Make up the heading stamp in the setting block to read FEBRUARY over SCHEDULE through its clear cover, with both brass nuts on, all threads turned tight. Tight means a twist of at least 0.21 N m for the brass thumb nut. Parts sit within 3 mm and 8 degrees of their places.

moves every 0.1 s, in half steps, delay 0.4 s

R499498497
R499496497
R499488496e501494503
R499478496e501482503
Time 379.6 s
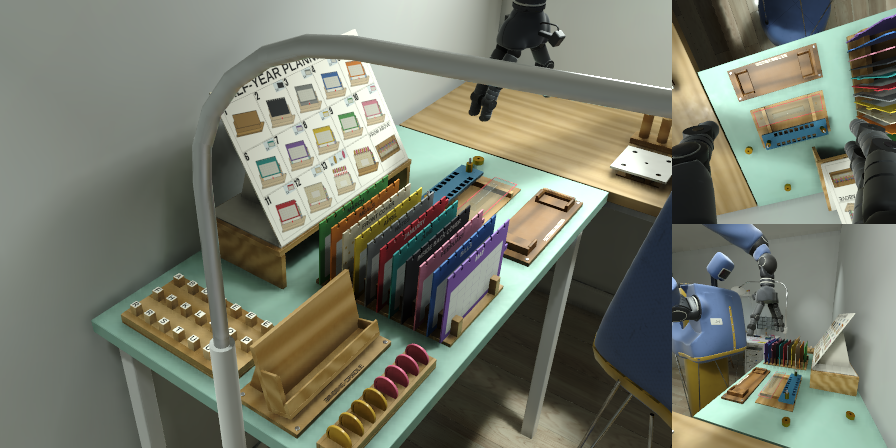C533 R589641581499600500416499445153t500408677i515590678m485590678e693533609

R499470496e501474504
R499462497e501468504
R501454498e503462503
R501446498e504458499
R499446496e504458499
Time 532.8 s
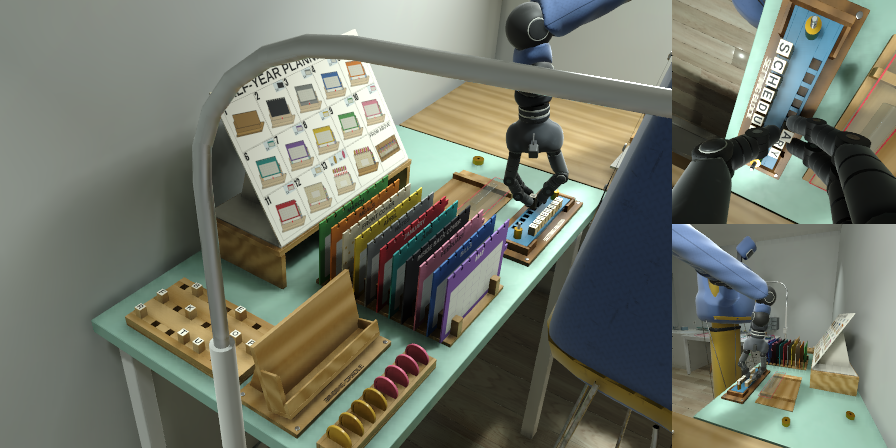C533 R606694577515599499406515529006t500485676i515512677m485514678e685556595

hold
hold
Ri500498499
hold
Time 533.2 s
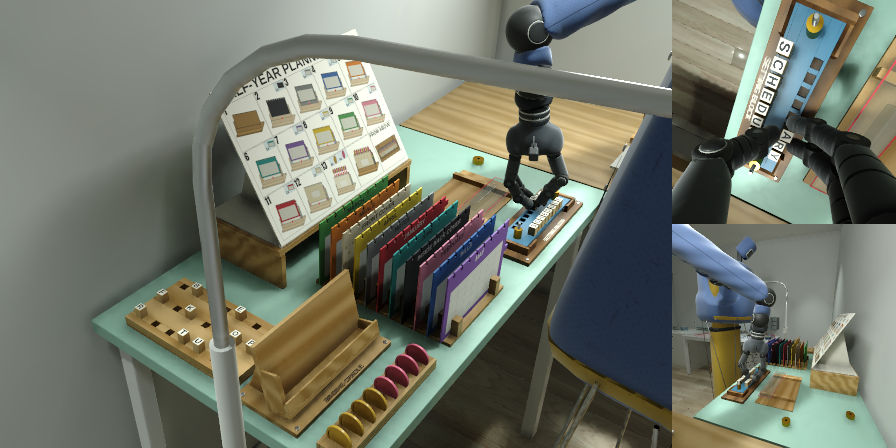C533 R606695577515599499406515529006t500485676i515512677m485514678e685557596

hold
Rt500501500i500499500m500498499
Rt500501500i500501500m500500501
Rt500499500i500502500m500502500
Rt500497500i500504500m500503500
R501498496m500503499
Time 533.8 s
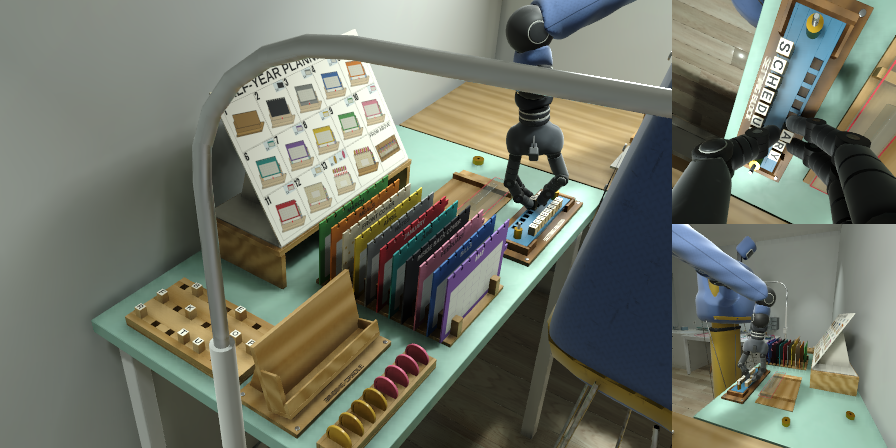C533 R606695577515599499406515529006t500484676i515512677m485514678e685557596

Rt500497500
Rt500499500i500503501m500502500
Rt500499500i500503501
R501486498t500498500i500504500m500503500
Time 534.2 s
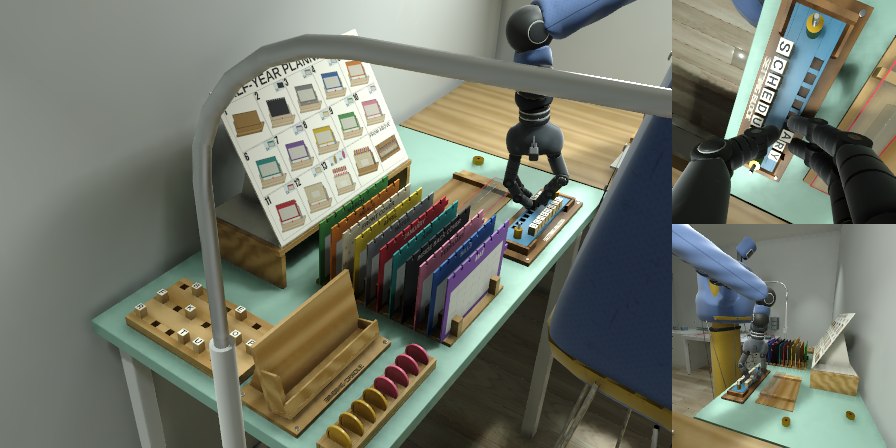C533 R606695577515599499406515529010t500482676i515514677m485516678e685557596

R501470498i500503500
R487456489499490502500t500498500m500502500
R463446472499470502500e472474507
R439440457500448500500i500501500
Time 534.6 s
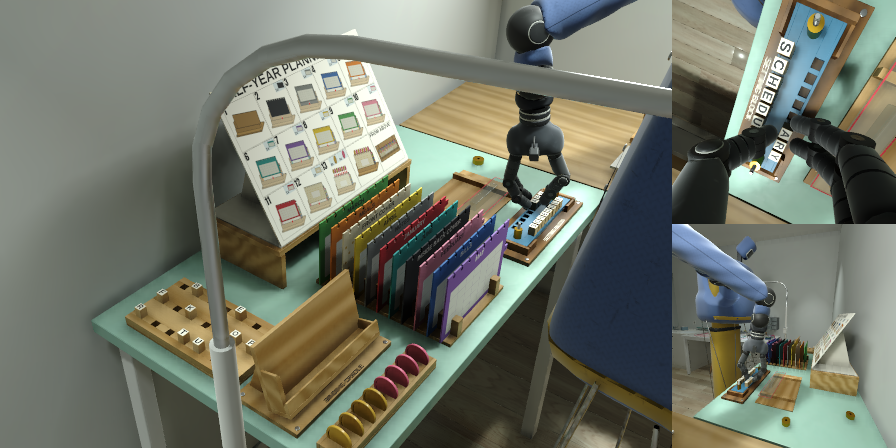C533 R606695577515599499406515529015t500481676i515517678m485518678e685557595

R422436446500434500500
R415434440499426502500e412462515
R413432435499422502500e406456513
R413434435499422502500e406456509
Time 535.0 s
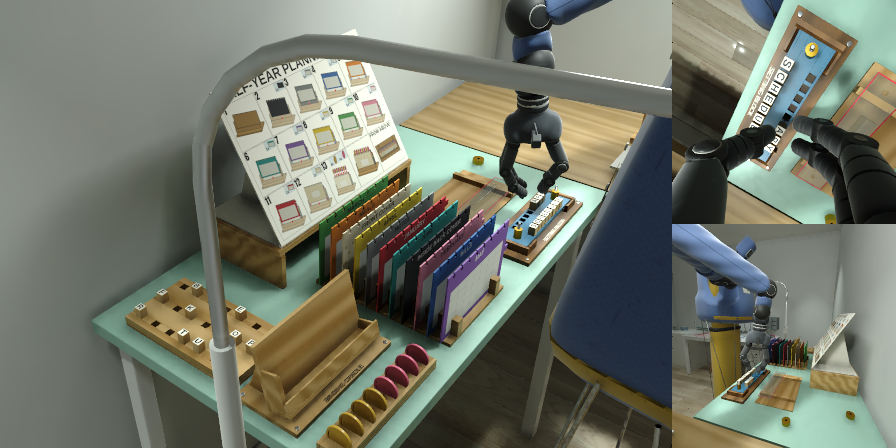C533 R601685574514599501402513513019t500478676i515520678m485520678e684553596

R412438437497422501500e408458503
R410446436497422501500e407462498
R405458432497422501500e401468496
R399474432497422501500e395478492
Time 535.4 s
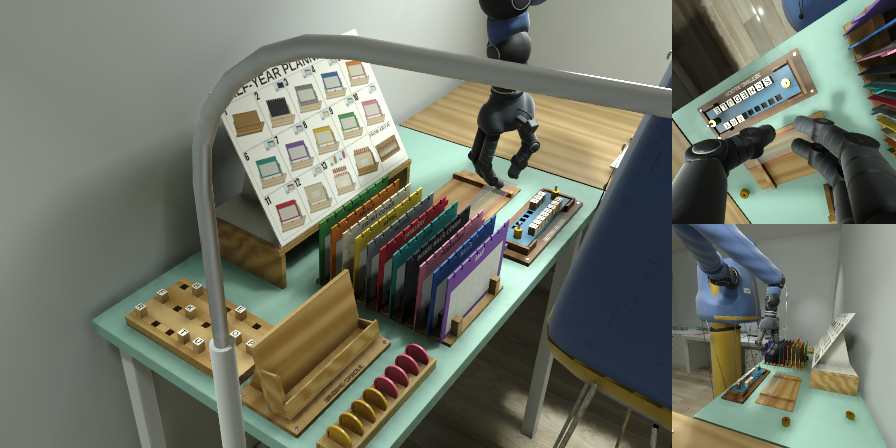C533 R581671560510599508411512457020t500478676i515520678m485520678e662544599

R396486429496422501500e392486487
R397492427496422501500e397494484
R399496427496422501500e402498482
R399498427496422501500e406500479
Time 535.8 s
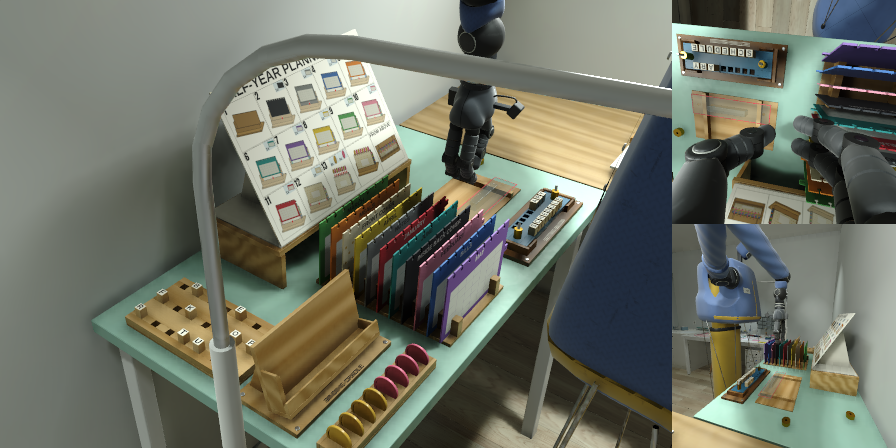C533 R557660544502599511458511410020t500478676i515520678m485520678e630533598

R398498429497422501500e404502472
R396496429497422501500e407502469
R398496429497424501500e411500464
R398496429497424501500e411500457
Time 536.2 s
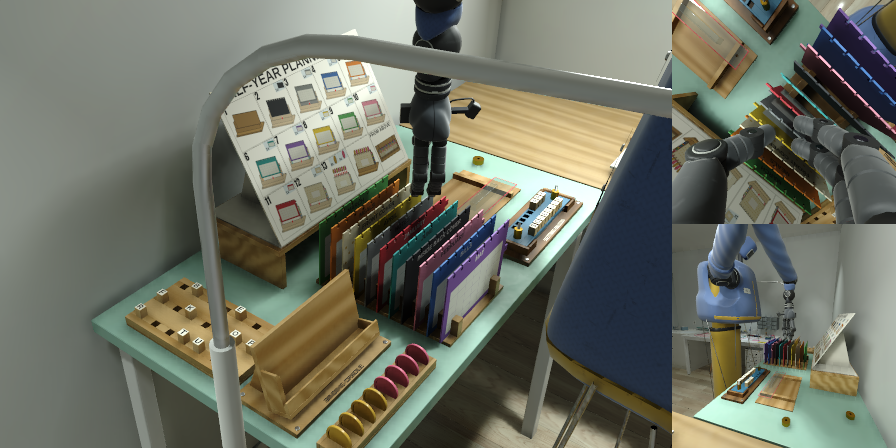C533 R534659528497600508518508402020t500478676i515520678m485520678e604531592

R397496431498424499500e411500453
R397506431498422499500e410504449
R399520432498422499500e410512444
R403534433498422499500e411520440
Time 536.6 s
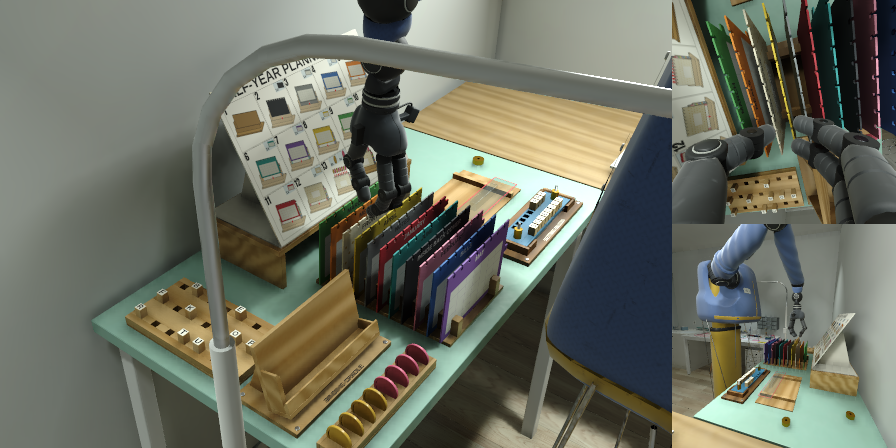C533 R514659515495600505565507424020t500478676i515520678m485520678e586530585

R405546434500422500500e407526433
R408552437500422500500e409528427
R408554437500422500500e413526422
R408554437502424501500
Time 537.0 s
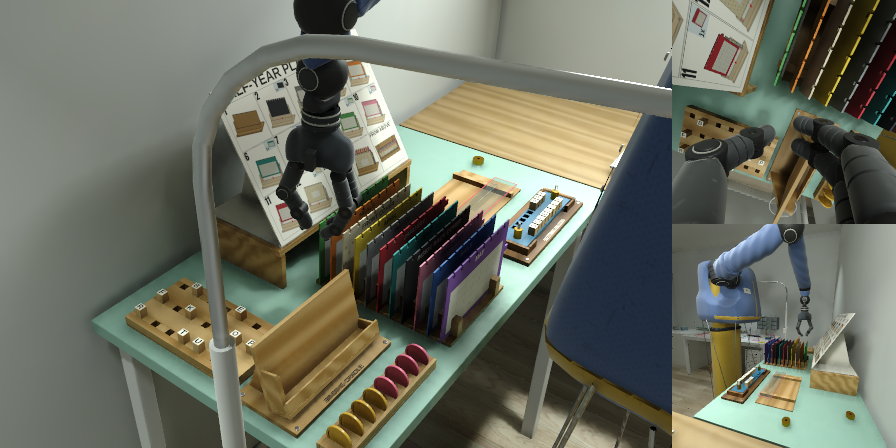C533 R488663497496600500598504483020t500478676i515520678m485520678e558531568

R408554437501424503500
R413550441501428503500
R423546449502434501500
R433540455502442501500
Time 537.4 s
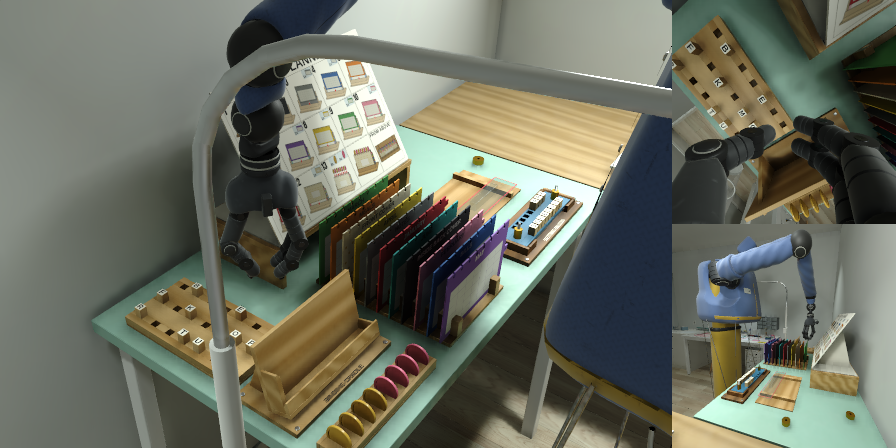C533 R470674485498600498594502535020t500478676i515520678m485520678e542535554

R447532464503454503500e463536444
R466526477503466503500e479544471
R484526490501476503500e488534485
R496518499499486502500e496514494
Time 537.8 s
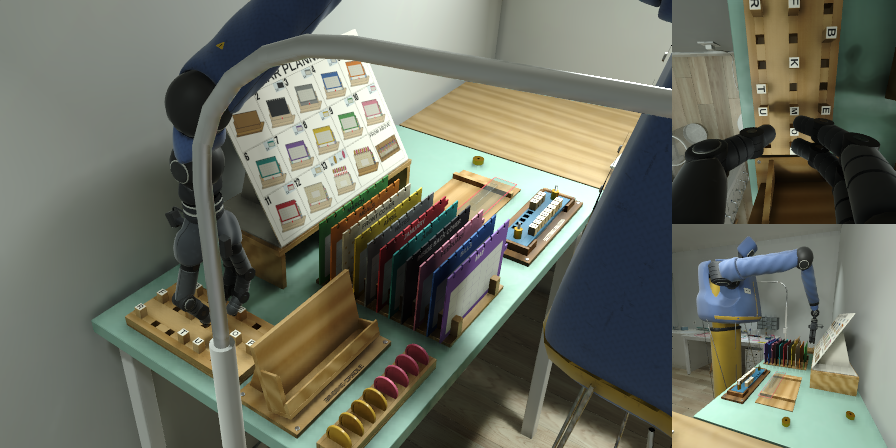C533 R451686472501600499562501578020t500478676i515520678m485520678e525540533

hold
hold
hold
hold
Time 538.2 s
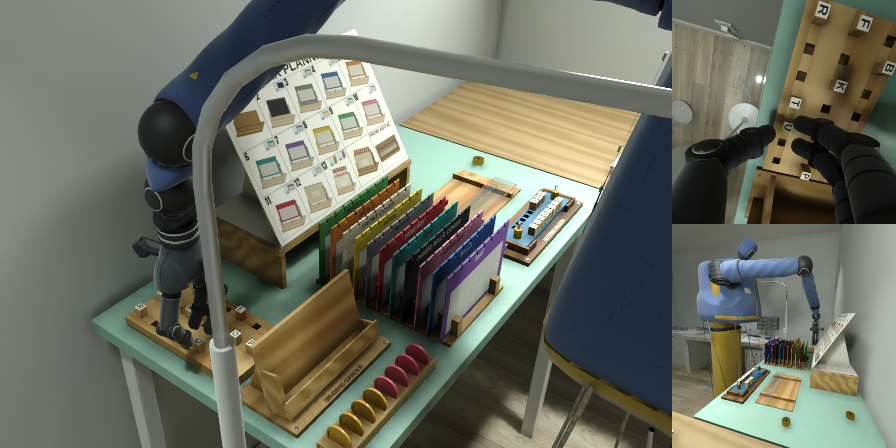C533 R444692468500600500541500591020t500478676i515520678m485520678e519547523

hold
hold
R502500501
hold
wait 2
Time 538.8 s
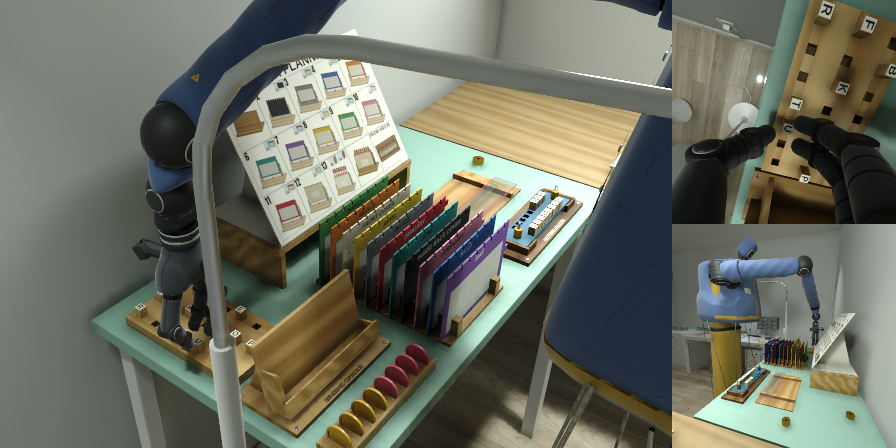C533 R444692468499600500541501591020t500478676i515520678m485520678e519547523

R503508499
R503518499
R501520496e498528499
R501518498502498501500t500504500i500497500m500497500e500532506
R503510499i500496500m500496500
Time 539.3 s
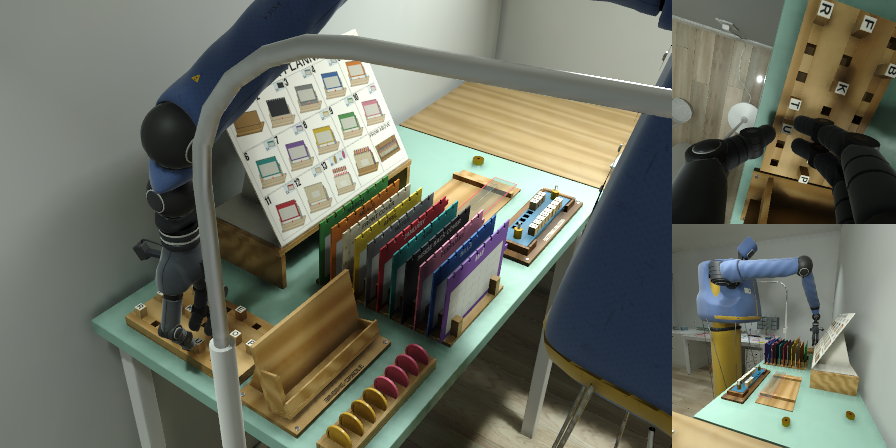C533 R444692468500600500541501591020t500478676i515520678m485520678e519547523

R501502498t500504500m500496500
R503504497500500500500t500504500i500496500m500496500
R501496498t500499500i500501500m500501500
R502484501t500503499i500498499m500498499
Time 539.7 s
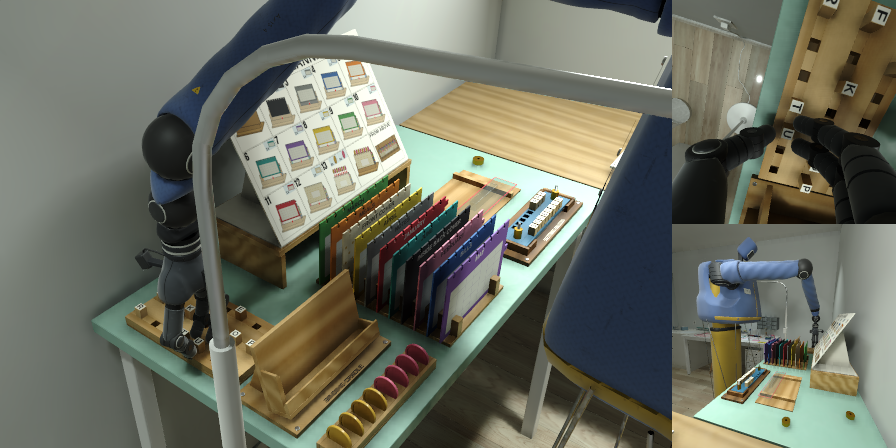C533 R444697468499600500540500592019t500479676i515520678m485520678e519552524

R502468501500502500500t500504498i500497499m500496499
R509456503500514500500m500496499
R522450510500532500500t500501501i500499501m500499501
R549446530497550501500t500498501i500501501m500501501
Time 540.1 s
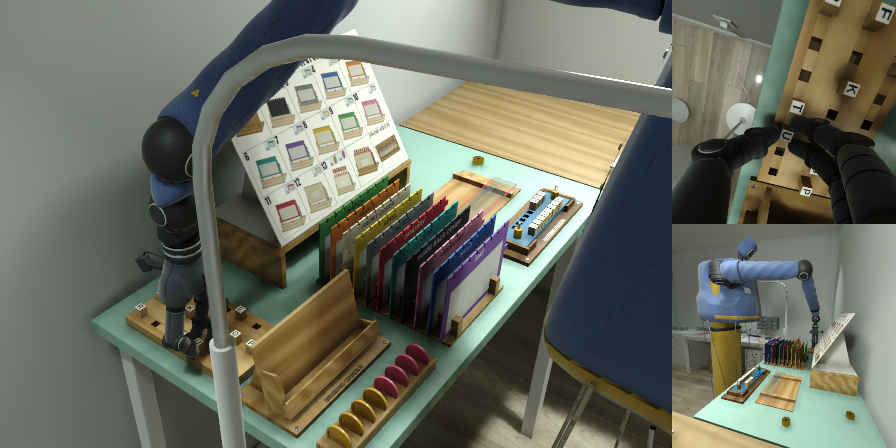C533 R444698468499600500540500592010t500483676i515516678m485516678e518553524

R576446549497564501500t500501500i500499500m500499500
R591444560497574501500t500499500i500499500m500499500
R597440562496578501500t500503499i500498499m500497499
R599440561496578499500t500499501i500500501m500500501e588482598
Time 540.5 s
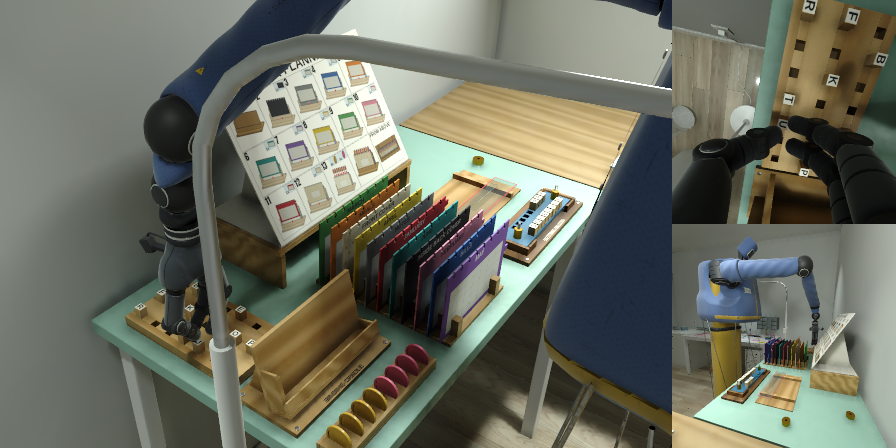C533 R447689469499600500551500586004t500487675i515514677m485513677e521548528

R598442559499580497500t500501500i500499500m500499500
R596440558500580500500t500502499i500498499m500498499
R595440560498578499500t500499501i500500501m500501500
R600446564498580499500i500501500
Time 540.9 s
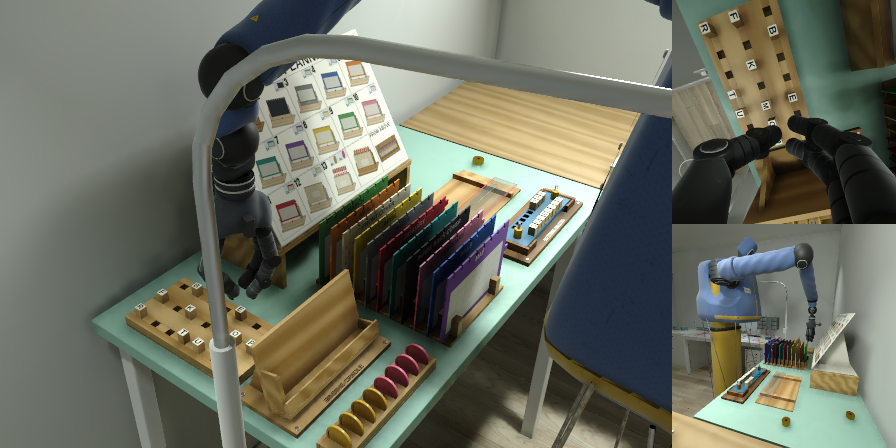C533 R468675484496600498591505540004t500486675i515513677m485512677e543543557

R602452564501582498500i500501501m500502501e597478562
R604466565501582498500e599482557
R604478565501582498500e602486554
R608490566501580498500e601466543
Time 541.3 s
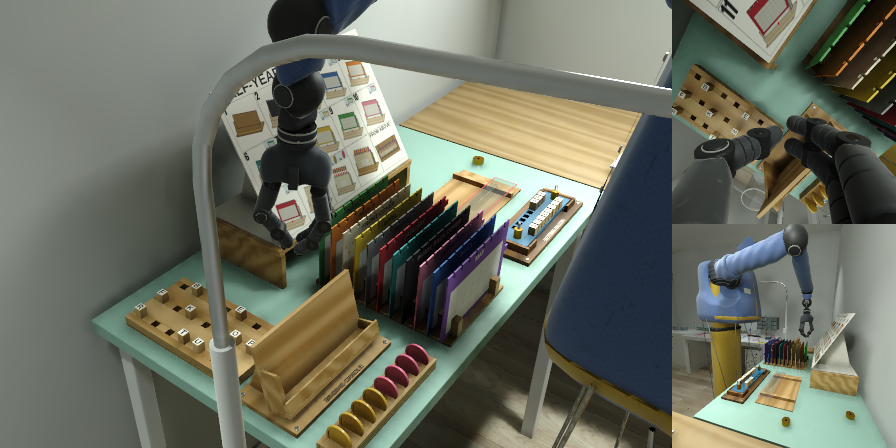C533 R487663496493600499599506488002t500487675i515512677m485511677e560540571

R610496567503580499500e603468539
R610498567503580499500e610492542
R607500568503580499500e612504538
R607500568503580499500e616508533
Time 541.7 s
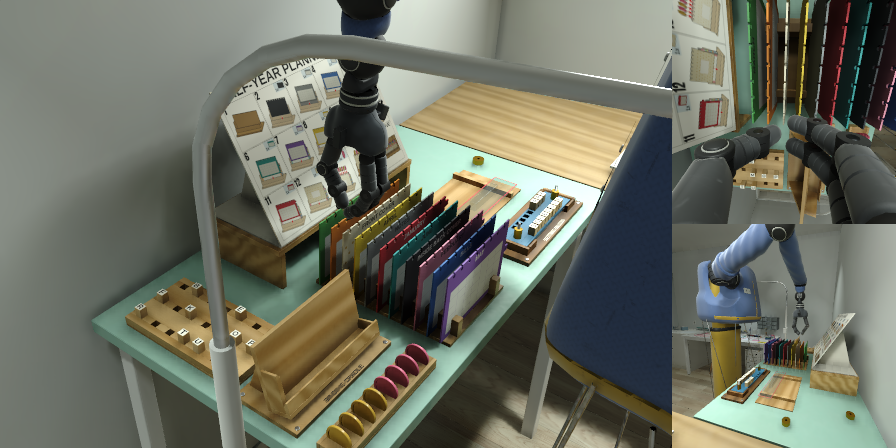C533 R512656513493600503567507426006t500485677i515513678m485513678e588533587

R607500568503580499500e621510529
R604504565503578497500e617512523
R606512566503580497500e621514518
R602526564503580497500e610498508
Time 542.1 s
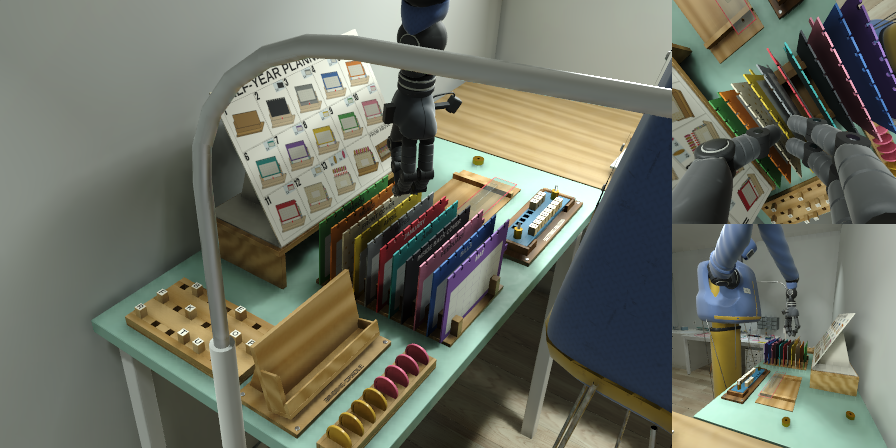C533 R537656530495600508512508401006t500485677i515513678m485513678e614533595

R598538563501580496500e607506504
R593550561501580496500e605536504
R591558560503580497500e602550500
R592562558504580495500e607554498
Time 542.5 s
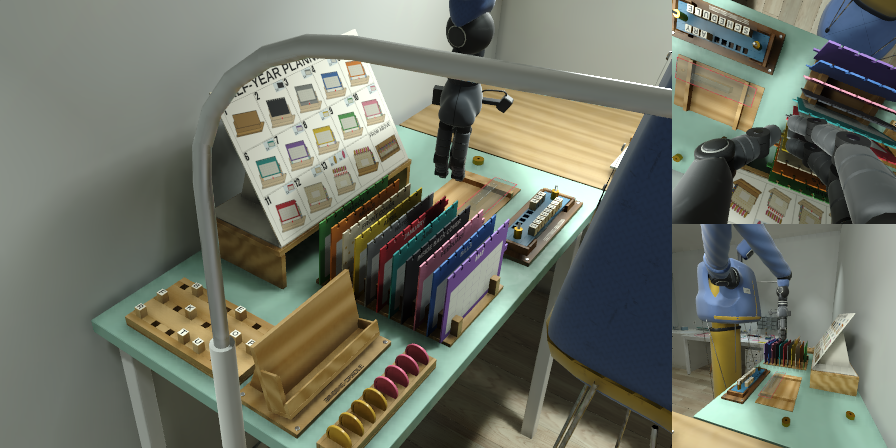C533 R558657543500600510459509409006t500485677i515513678m485513678e634534599

R592560558501576496500e608548490
R583554553501570496500
R571548545503564497500
R552546532503552497500e562544488
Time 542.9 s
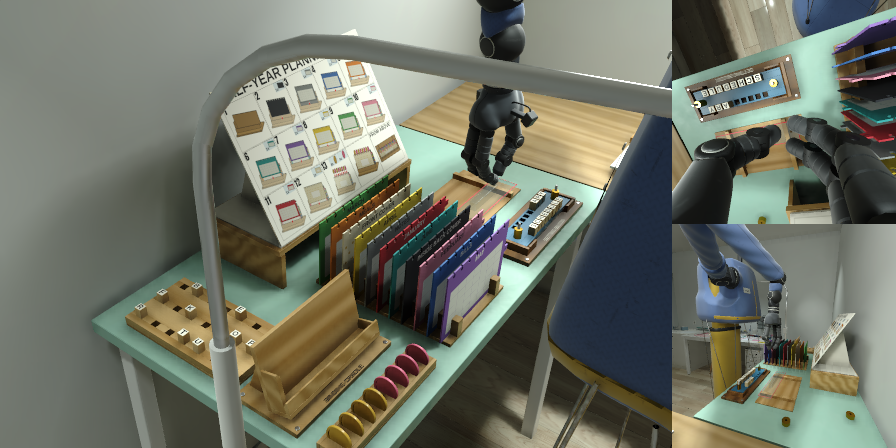C533 R579669558508599508414510450006t500485677i515513678m485513678e657540599

R535544521501542498500
R517534511501532498500
R506524502503520499500
R501512498502510501500
